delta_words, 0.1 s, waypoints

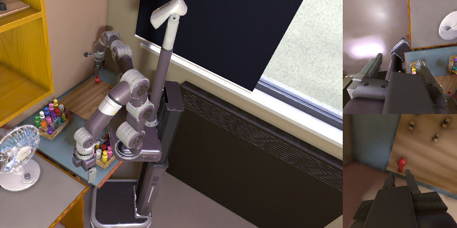R -270 1310 1671, -6 99 12, 8 12 -99, 32. L -146 1071 677, -1 100 -1, -68 0 73, 94. Base. Camera 1426, 15 69 71, 98 -21 0

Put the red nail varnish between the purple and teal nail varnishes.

R right 2 down 5 away 4 cw 2 L left 1 cw 1 B500501500
